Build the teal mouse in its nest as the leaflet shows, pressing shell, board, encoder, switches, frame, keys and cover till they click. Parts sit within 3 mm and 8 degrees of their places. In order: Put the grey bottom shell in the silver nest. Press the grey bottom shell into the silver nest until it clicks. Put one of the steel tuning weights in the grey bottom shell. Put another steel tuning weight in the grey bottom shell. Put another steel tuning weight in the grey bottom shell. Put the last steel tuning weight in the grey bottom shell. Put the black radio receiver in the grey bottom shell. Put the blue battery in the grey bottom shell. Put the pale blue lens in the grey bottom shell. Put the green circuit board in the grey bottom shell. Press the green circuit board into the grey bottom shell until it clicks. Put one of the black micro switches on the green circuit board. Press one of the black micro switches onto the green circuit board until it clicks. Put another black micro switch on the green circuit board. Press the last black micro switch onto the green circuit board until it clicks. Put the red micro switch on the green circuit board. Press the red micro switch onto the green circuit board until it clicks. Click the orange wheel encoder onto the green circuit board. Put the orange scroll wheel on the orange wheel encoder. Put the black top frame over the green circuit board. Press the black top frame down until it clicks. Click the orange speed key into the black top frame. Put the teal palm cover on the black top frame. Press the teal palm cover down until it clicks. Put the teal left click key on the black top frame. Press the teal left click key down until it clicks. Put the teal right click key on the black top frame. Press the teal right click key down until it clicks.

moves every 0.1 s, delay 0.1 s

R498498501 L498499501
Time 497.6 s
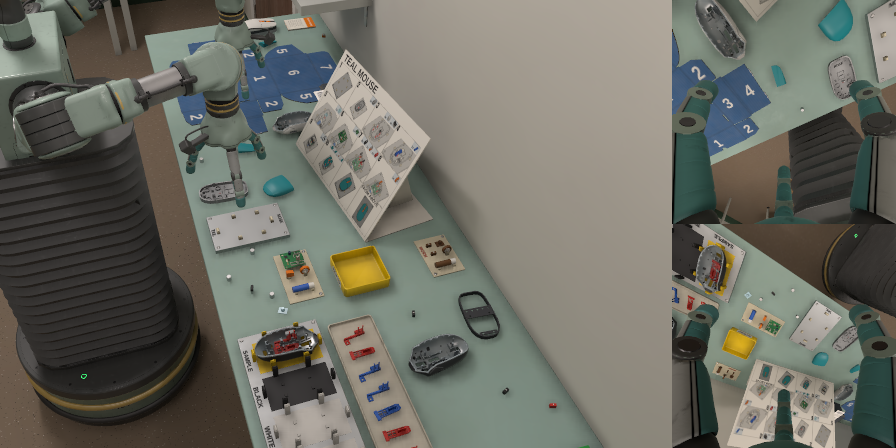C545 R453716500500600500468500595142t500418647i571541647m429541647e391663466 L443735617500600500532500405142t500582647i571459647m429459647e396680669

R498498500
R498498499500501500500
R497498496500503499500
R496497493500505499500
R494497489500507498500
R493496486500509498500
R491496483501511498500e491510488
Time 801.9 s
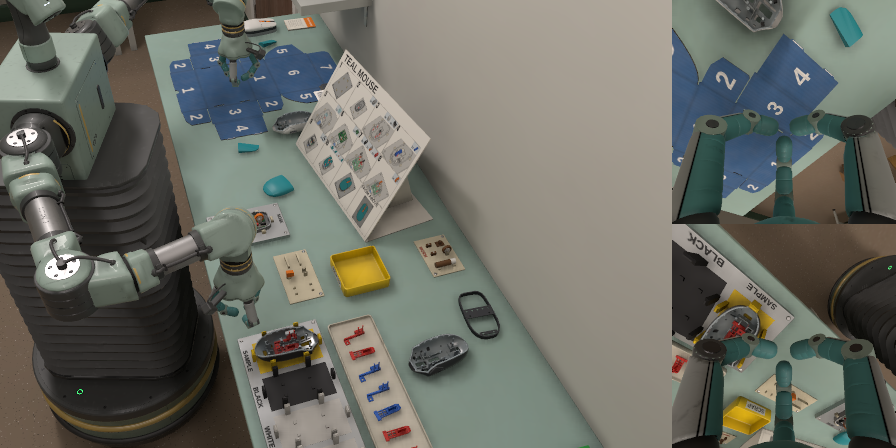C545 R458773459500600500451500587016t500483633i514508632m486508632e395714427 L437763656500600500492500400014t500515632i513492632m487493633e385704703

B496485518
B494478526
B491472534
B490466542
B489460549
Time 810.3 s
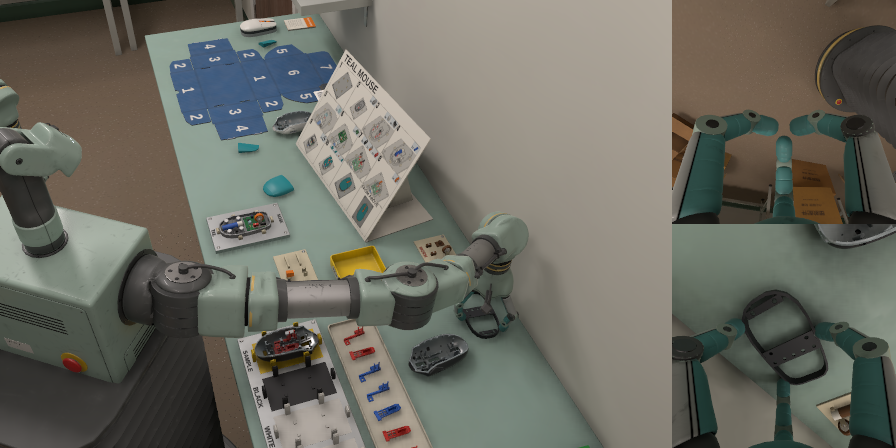C545 R584793477500600500431500573089t500447646i539524647m449529647e533723430 L327763544500600500593500462014t500515632i513492632m487493633e267704508

Rt500508500i485488496m512497499
hold
hold
hold
R499495499
R498490499
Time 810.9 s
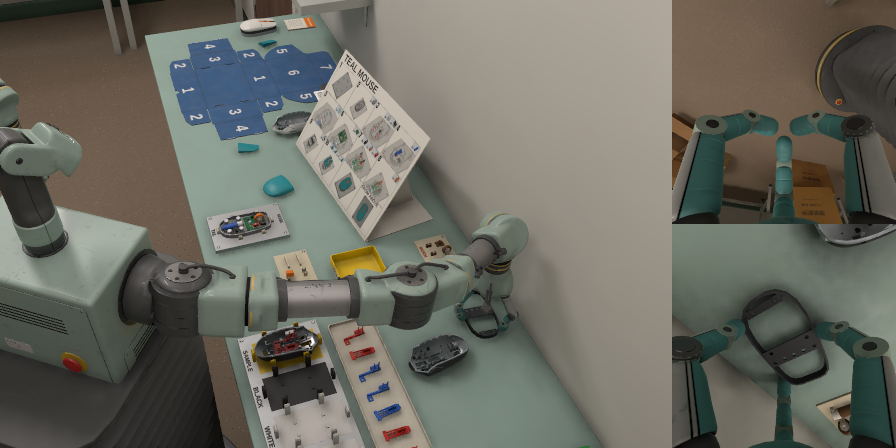C545 R584793477500600500431500573088t500446646i539523647m451528646e533723430 L327763544500600500593500462014t500515632i513492632m487493633e267704508

R495480501500496500500
R488472504500489500500
R477469510500477500500
R465471515500466500500
R452479521500453500500
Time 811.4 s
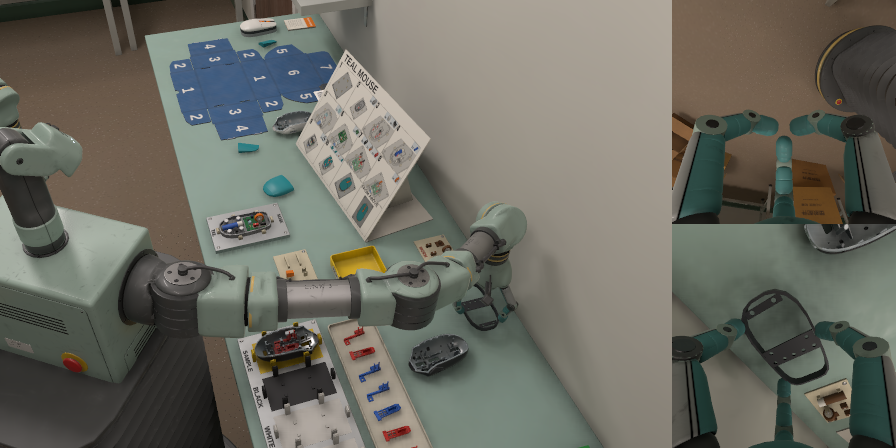C545 R580784479500600500421500561088t500446646i540522647m451528646e534719426 L328763544500600500593500462014t500515632i513492632m487493633e267704508

R443487525500443500500
R437494528500436500500e501494499
R435497529500434500500e500495505
R434498529500433501500e500495513
R433498529500433501500
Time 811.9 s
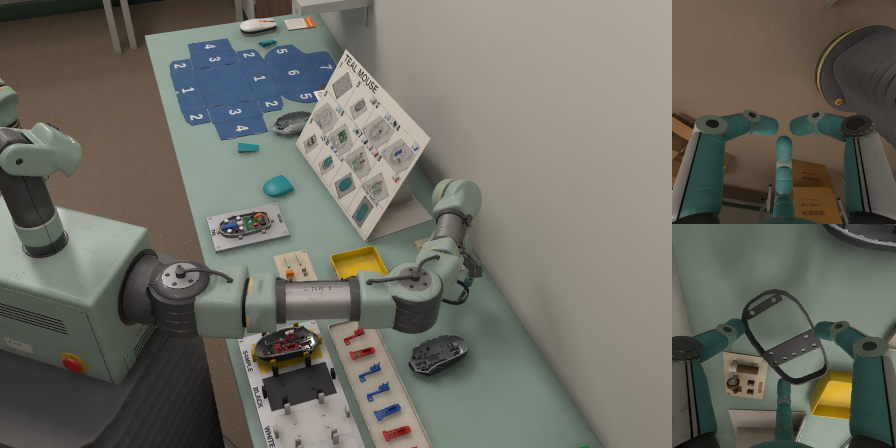C545 R560781489501600500400501493088t500446646i540522647m451528646e534717423 L327763544500600500593500462014t500515632i513492632m487493633e267704508

R433499529499433501500
R433499530500433501500
R434499530500433501500
R434498530500432501500
R434498529500432500500
